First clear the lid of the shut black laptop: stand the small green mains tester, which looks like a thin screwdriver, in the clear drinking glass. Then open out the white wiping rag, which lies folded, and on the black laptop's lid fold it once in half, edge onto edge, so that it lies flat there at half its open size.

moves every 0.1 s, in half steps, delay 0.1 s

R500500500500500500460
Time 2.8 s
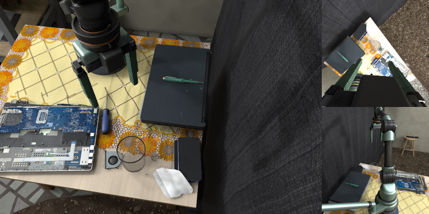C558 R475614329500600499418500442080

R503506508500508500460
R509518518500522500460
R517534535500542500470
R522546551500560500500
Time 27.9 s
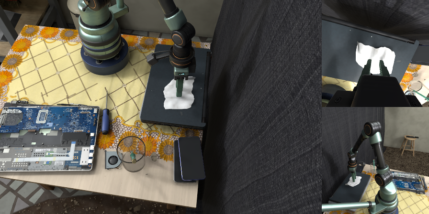C558 R512685378500600500501500400024

R500512500
R500504500500500500476
hold
hold
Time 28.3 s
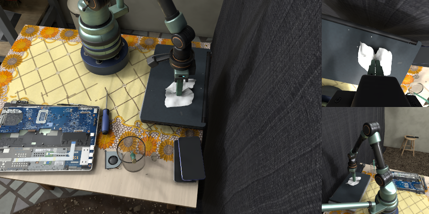C558 R512686378500600500501500400002

hold
R498500501
R498486501
R500468500
R502452499
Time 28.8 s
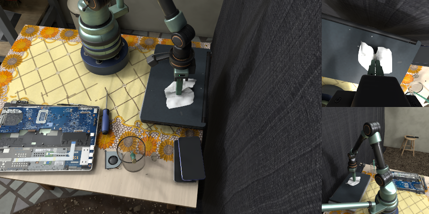C558 R512683378500600500501500400002

R500446500
R500450500
R500460500
R500476500
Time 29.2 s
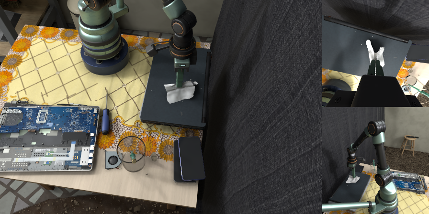C558 R512673378500600500501500400002

hold
hold
hold
hold
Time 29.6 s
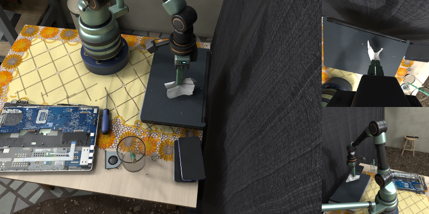C558 R512672378500600500501500400002

hold
hold
hold
hold
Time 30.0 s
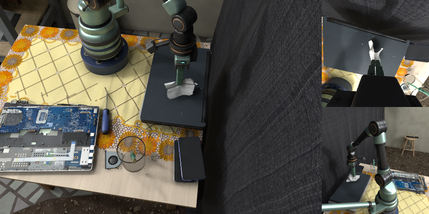C558 R512672378500600500501500400002

hold
hold
hold
hold
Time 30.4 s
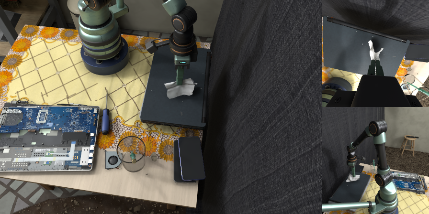C558 R512672378500600500501500400002

hold
hold
hold
hold
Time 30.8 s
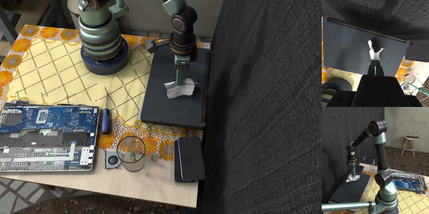C558 R512672378500600500501500400002

hold
hold
hold
hold
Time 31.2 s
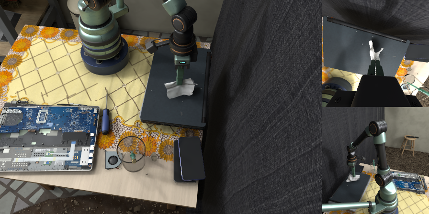C558 R512672378500600500501500400002

hold
hold
hold
hold
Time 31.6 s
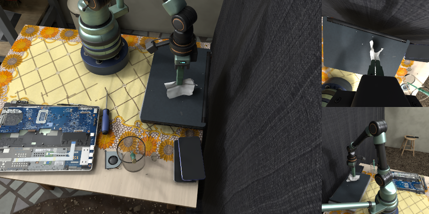C558 R512672378500600500501500400002

hold
hold
hold
hold
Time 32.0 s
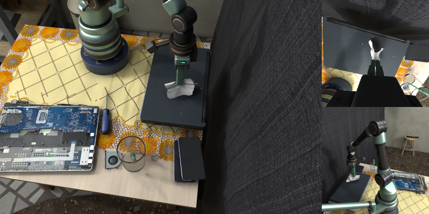C558 R512672378500600500501500400002

hold
hold
hold
hold
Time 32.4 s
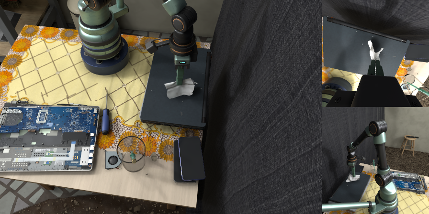C558 R512672378500600500501500400002

R495492481500508500500
R490484457500518500500
R485480428500522500500
R482482408500522500500
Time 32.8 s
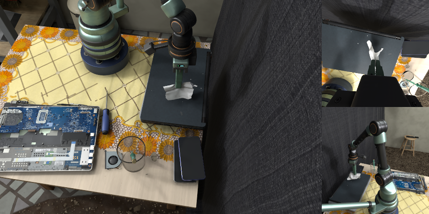C558 R510669370500600500491500400002

R481490396500516500500
R483500392
R483506392499500498500
R485514398
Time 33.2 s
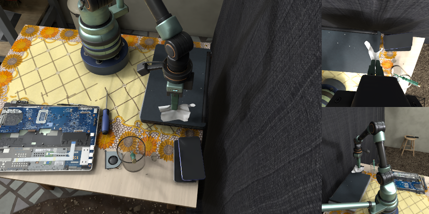C558 R506668348499600501484501401002

R489540427499498498500
R495562464
R502564506
R508548539
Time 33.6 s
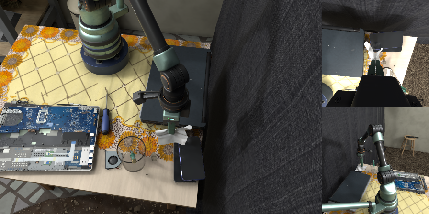C558 R505679339500600500485500401002

R510528563
R511510573
R510502575
R511502573
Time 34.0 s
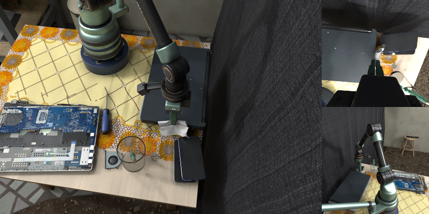C558 R507682353500600500485500401002

R511504570
R510506568
R508506559
R506506551
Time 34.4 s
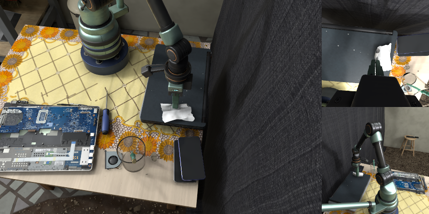C558 R509683367500600500485500401002

R506506541
R504508532
hold
R499502506
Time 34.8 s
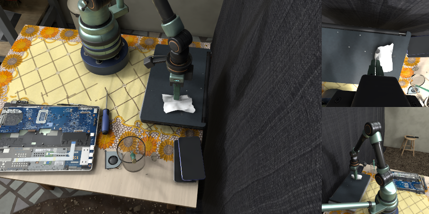C558 R510685374500600500485500401002

R500500500500500500500
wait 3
R501500504500500500516
R502500509
R502498509
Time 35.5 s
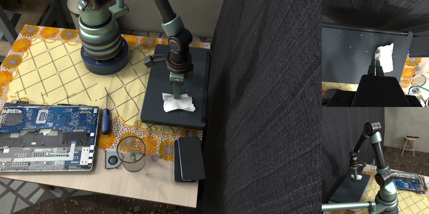C558 R510685375500600500485500401016

R500496507500498500500
R502482506500492500500
R501468504500480500528
R500468500500458500500
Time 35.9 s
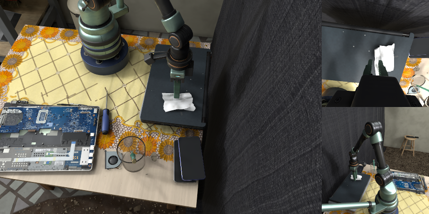C558 R511681376500600500492500400045

R500482497500438500500
R499492496500430500500
R499496496500428500500
R499496496500426500500
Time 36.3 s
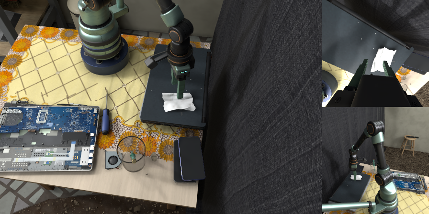C558 R511678375500600500538500407046

R501496494500426500500
R500496493500426500500
R499496496500428500500
R499496496500428500500
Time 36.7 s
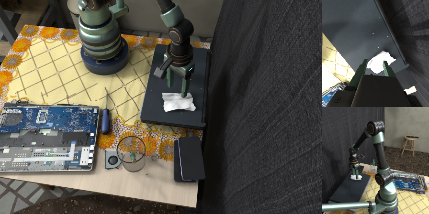C558 R511678374500600500579500439046

R499496496500428500500
R499498496500436500500
R499498498500448500500
R499498498500468500500
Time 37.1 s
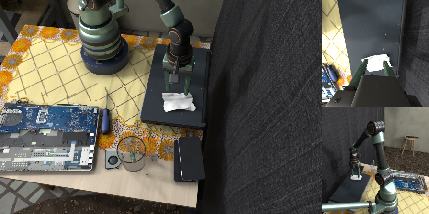C558 R510677374500600500598500480046

hold
hold
hold
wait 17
R501516502500490500500
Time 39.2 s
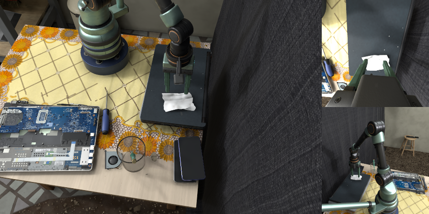C558 R510677373500600500599500485046

R501530502500478500500
R501534504500478500500
R499530506500486500500
R500526507
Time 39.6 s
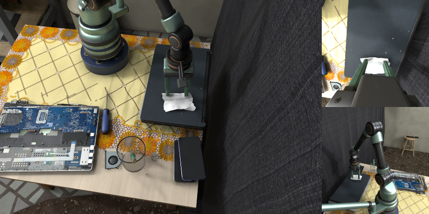C558 R510683374500600500600500498046

R500522507500498500500
hold
hold
hold
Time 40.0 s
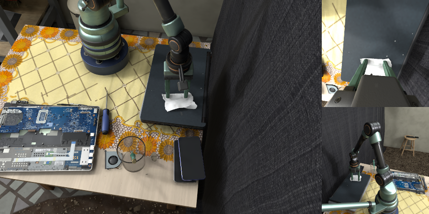C558 R511686375500600500600500499046

R500480500
R500456497500500500534
R501430484
R501416472
R501408459
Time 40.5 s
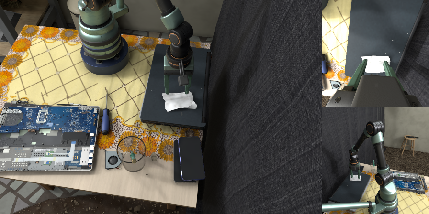C558 R510675373500600500600500499077

R500410454
R499426460
R499448473
R500476487
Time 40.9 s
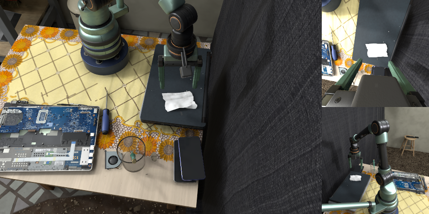C558 R510660366500600500600500499080

hold
R500500500
hold
R500500500
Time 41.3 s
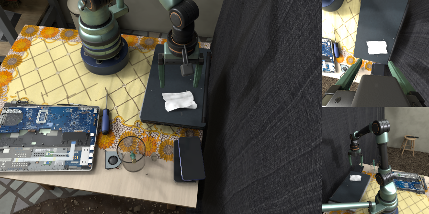C558 R510656364500600500600500499080

hold
hold
hold
hold
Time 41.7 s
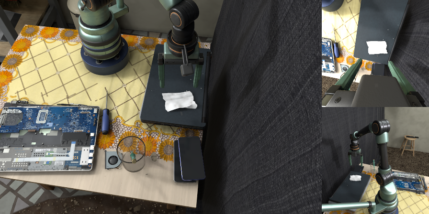C558 R510656364500600500600500499080

hold
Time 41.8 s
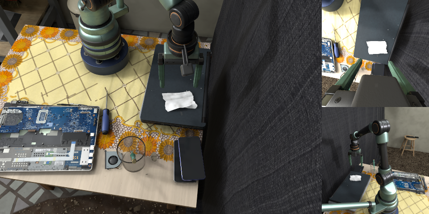C558 R510656364500600500600500499080

hold
hold
hold
hold
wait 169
done
